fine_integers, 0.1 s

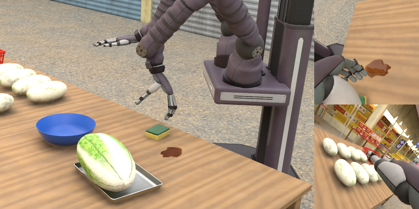R 618 -213 222, 37 0 -93, 93 -9 37, 32, tips 61 118 83, 27 159 110, 4 170 117, -18 161 111, -40 133 100. L 440 298 159, 39 8 -92, 91 -17 38, 114, tips 15 22 138, 21 -107 140, 4 -106 140, -12 -107 136, -28 -109 119. Camera 485 1985 803, -4 -94 -35, -100 2 5
61789,-21320,22188,21061,19289,4011,3155,6095,11824,8303,2705,15916,10998,405,17042,11663,-1828,16139,11096,-4048,13343,9989,44032,29825,15893,21931,18836,5235,11354,1502,2204,13827,2081,-10675,14027,388,-10626,14049,-1241,-10728,13561,-2799,-10902,11928

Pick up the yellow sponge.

61791,-21296,22190,21063,19294,4011,3153,6125,11805,8344,2762,15874,11076,476,16985,11718,-1848,16138,11090,-4077,13568,9705,42985,26190,14183,24347,17896,4864,11347,1502,2239,13878,2154,-10648,14065,363,-10627,14046,-1246,-10711,13564,-2802,-10926,11914
